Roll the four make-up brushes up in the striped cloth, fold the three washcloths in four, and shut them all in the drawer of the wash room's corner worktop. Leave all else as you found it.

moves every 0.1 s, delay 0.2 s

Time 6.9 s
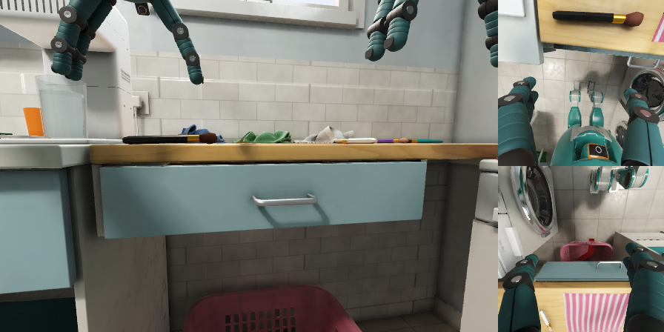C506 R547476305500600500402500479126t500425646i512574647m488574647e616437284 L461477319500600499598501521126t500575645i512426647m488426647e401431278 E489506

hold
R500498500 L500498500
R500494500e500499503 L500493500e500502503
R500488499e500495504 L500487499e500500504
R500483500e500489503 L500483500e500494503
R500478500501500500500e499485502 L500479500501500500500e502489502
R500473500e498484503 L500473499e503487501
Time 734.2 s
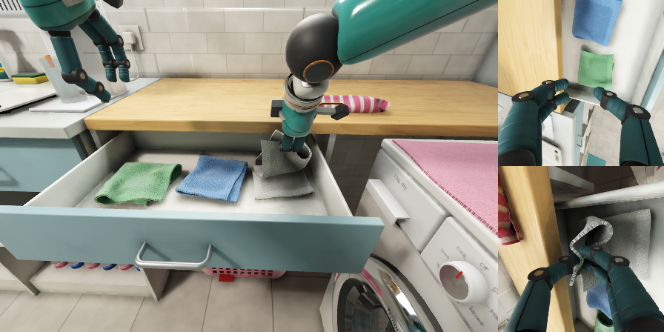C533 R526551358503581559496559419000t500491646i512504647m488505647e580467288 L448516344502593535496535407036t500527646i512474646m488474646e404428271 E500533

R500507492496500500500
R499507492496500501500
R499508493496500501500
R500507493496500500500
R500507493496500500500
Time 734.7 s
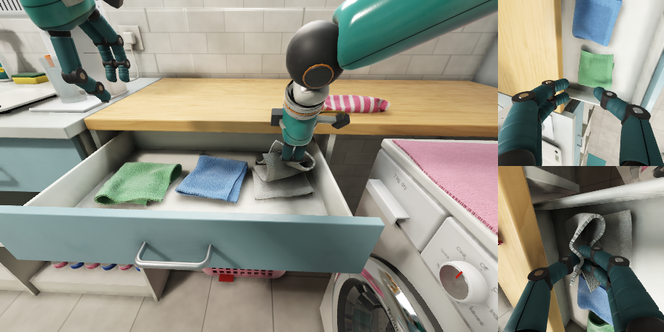C533 R526555353502585552495552415000t500491646i512504647m488505647e581468288 L448516344502593535496535407036t500527646i512474646m488474646e405428271 E500533

R499507493496500500500
R499507493496499500500
R500507493495500500500
R500506493495500500500
R500506493496500501500
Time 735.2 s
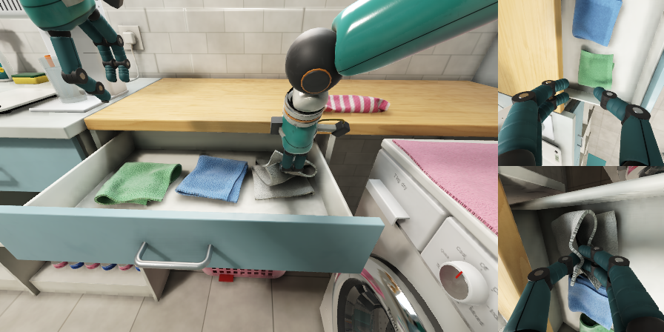C533 R526559349502589546496546411000t500491646i512504647m488505647e580470288 L448516344502593535496535407036t500527646i512474646m488474646e405428271 E500533

R500506494497500501500
R500504497497500500500
R499502499
hold
R500500499
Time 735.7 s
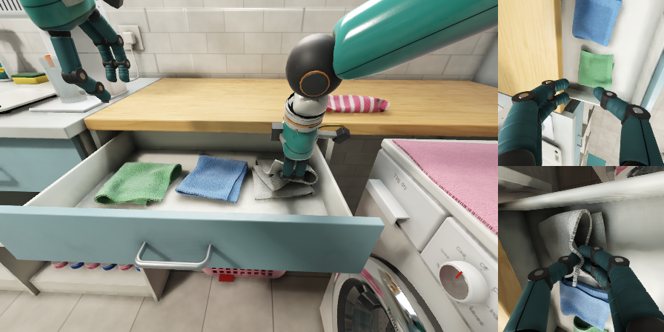C533 R526561346502592539495539408000t500491646i512504647m488505647e580471288 L448516344502593535496535407036t500527646i512474646m488474646e404428271 E500533

hold
hold
hold
R500501500499500500500
hold
R500503500497500500500
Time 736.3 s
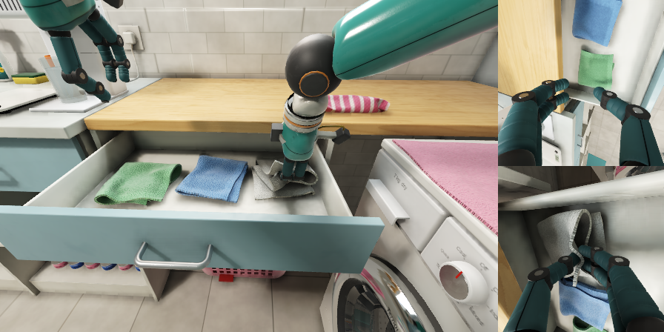C533 R526562346502592539496539408000t500491646i512504647m488505647e580471288 L448516344502593535496535407036t500527646i512474646m488474646e405428271 E500533

R500506500495500500500
R500507499494500500500
R500507499493500500500
R500507499493500501500
R500507499494500501500
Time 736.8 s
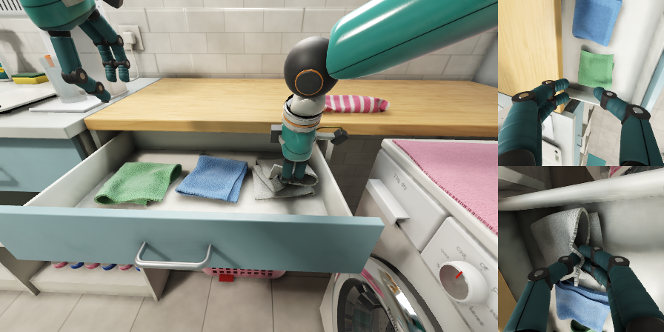C533 R526564346502594533496533406000t500491646i512504647m488505647e579473288 L448516344502593535496535407036t500527646i512474646m488474646e405428271 E500533

R500506500494500500500
R499506500494500500500
R499505499496500500500
R500503499498500500500
hold
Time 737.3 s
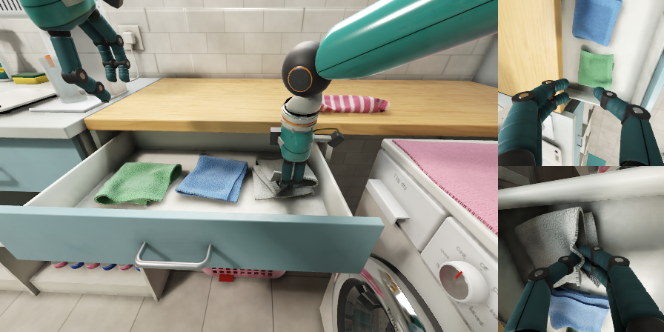C533 R526567345501598521495521402000t500491646i512504647m488505647e575477288 L447516344502593535496536407036t500527646i512474646m488474646e404428271 E500533

hold
R500501499498500500500
R500501498496500500500t500508496i500496497m500496497
R500501497495500500500t500495499i500508499m500508499
R500500496494500501500t500487500i500516500m500516500e495499500
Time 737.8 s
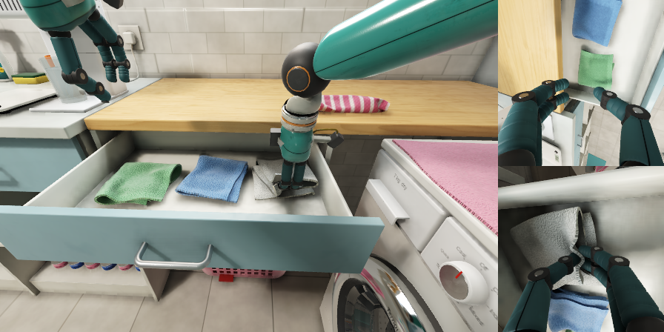C533 R526568345501598519495519402000t500491646i512504647m488505647e575478288 L448516344502593535496535407036t500527646i512474646m488474646e405428271 E500533

R500500496493500500500t500485500i500517500m500517500e493500500
R500499497492500500500t500486501i500512501m500515501
R500500496491500500500t500490500m500507500
R500497497491500501500t500493500m500501500
R500498496490500501500
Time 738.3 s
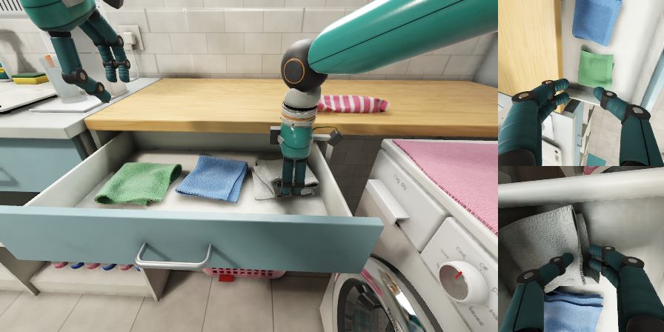C533 R526568343500600506495506400026t500478645i512521646m488521647e571479288 L448517344502594535496535407036t500527646i512474646m488474646e405429272 E500533

R500499496490500500500t500498501
R500499497492500500500t500500501
R500499497493500500500t500502501
R500499498495500500500t500503500
R500499498496500500500t500504500
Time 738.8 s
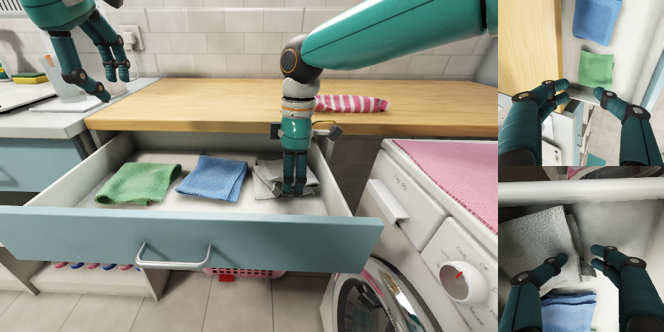C533 R526566341499599489495489401034t500471646i512522647m488523647e564482288 L447516344502593535496536407036t500527646i512474646m488474646e405428271 E500533

R500498499t500504500
R499497499501500500500t500504500
R500493499503500500500
R500489497504500500500
R500487496504500500500
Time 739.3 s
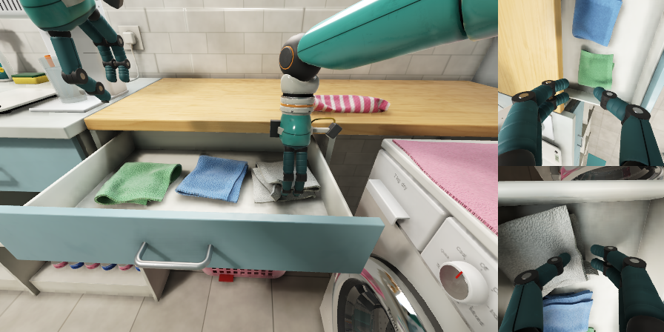C533 R526565340499599484495484401029t500476646i512522647m488522647e561483288 L447516344502594535496535407036t500527646i512474646m488474646e405428271 E500533

R500486495504500500500
R500486496505500500500t500499500e517483501
R500488497504500500500e513484501
R500492497502500500500
R500496498501500500500
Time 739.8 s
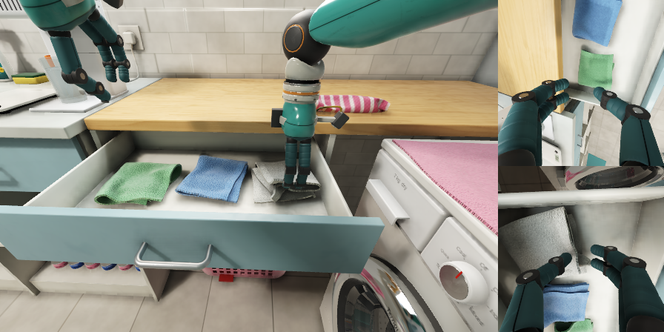C533 R526559338500600493495493400028t500477646i512522647m488522647e572475289 L447516344502593535496536407036t500527646i512474646m488474646e405428271 E500533

hold
R500499500
hold
hold
R501500500502500500500t500496500i500504500m500503500
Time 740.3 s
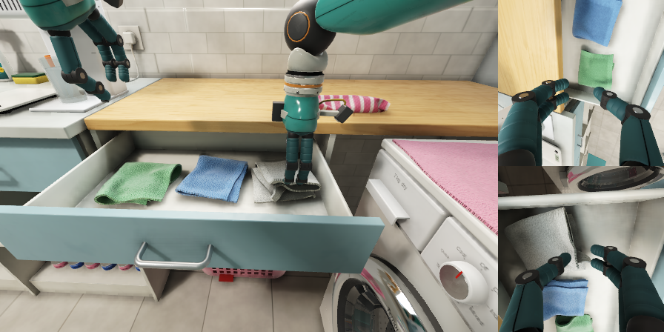C533 R526556337500600495495495400029t500476646i512522647m488522647e575472289 L448516344502593535496536407036t500527646i512474646m488474646e404428271 E500533

R502501500505500500500t500489500i500511500m500511500
R505501502509500499500
R508501502513500499500
R509501502515500499500
R509502501516500499500
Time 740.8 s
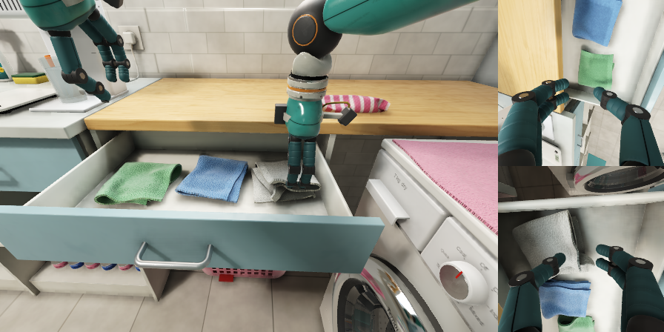C533 R527556338501600505495505400047t500467646i512531647m488531647e578471289 L448516344502593535496536407036t500527646i512474646m488474646e404428271 E500533

R509503501516500499500
R509503501516500500500
R507504501515500500500
R505505501513500499500
R502507502511500499500
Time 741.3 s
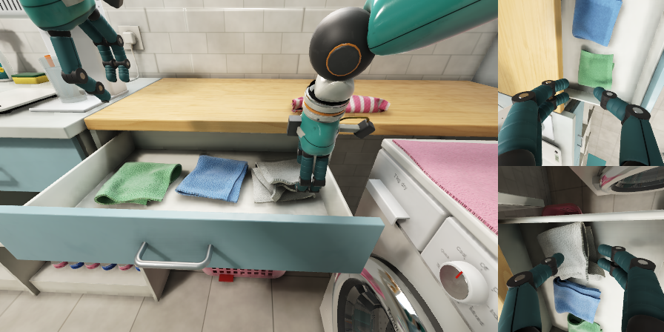C533 R532558339502594535495535406051t500466646i512533647m488533647e588467286 L448516344502593535496535407036t500527646i512474646m488474646e405428271 E500533

R500509503509500499500e498506500
R499510503508500499500
R498509502508500500500
R497508501507500500500
R496506501506500500500
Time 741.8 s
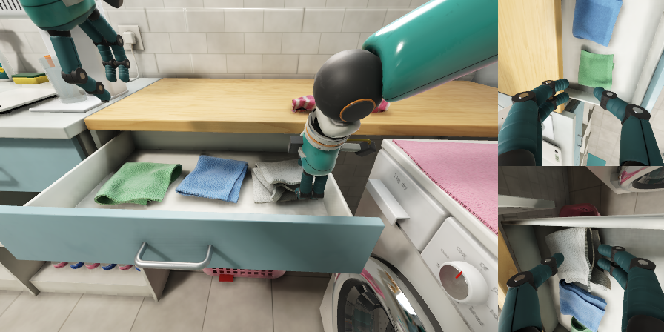C533 R533562340503586552496552414051t500466646i512533647m488533647e589470286 L447516344502593535496536407036t500527646i512474646m488474646e405428271 E500533

R494504501
R492502502
R491500502
R492500502
R492500502
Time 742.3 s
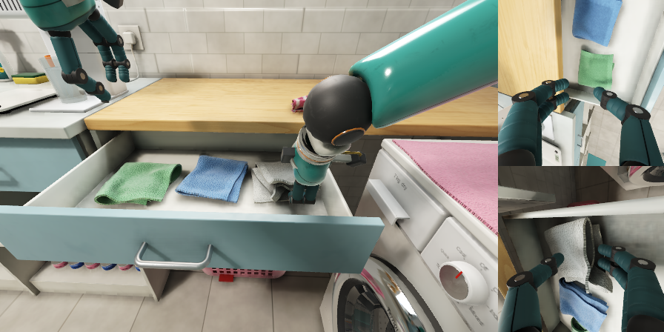C533 R529564341503582557496557418051t500466646i512533647m488533647e587474286 L448516344502593535496536407036t500527646i512474646m488474646e405428271 E500533

R491500501
R491500501
R492500502
R492500501
R491501500
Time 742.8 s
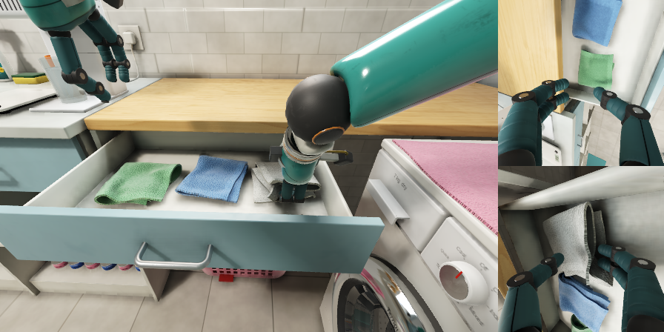C533 R525564342503582557496557418051t500466646i512533647m488533647e583475287 L448516344502593535496535407036t500527646i512474646m488474646e405428271 E500533

R491500500
R492500499
R492500499
R491500500
R491500500
